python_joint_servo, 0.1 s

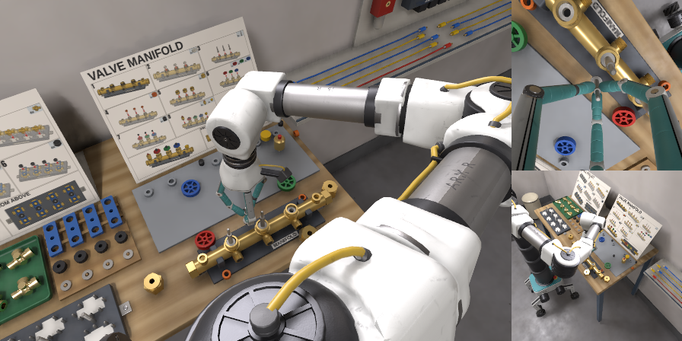R joints 63 72 -83 114 -106 77 109, 385 -300 73, 0 0 -100, -42 91 0, 5, tips 0 -9 199, 8 5 199, -7 4 199. Torso joints 511. Base. Camera 10 -193 769, 55 -20 -81, -38 -92 -3
arm.servo_j([1.102, 1.253, -1.443, 1.990, -1.841, 1.341, 1.899])
arm.gripper.move(0.005)
arm.move_thumb(0.000, -0.009, 0.199)
arm.move_index(0.008, 0.005, 0.199)
arm.move_middle(-0.007, 0.004, 0.199)
torso.move(0.511)
base.move(0.000, 0.000, 0.000)

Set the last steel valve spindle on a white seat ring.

arm.servo_j([1.162, 1.317, -1.390, 2.039, -1.762, 1.425, 1.849])
arm.gripper.move(0.000)
arm.move_thumb(0.000, 0.001, 0.195)
arm.move_index(-0.005, -0.003, 0.193)
arm.move_middle(0.007, -0.003, 0.193)
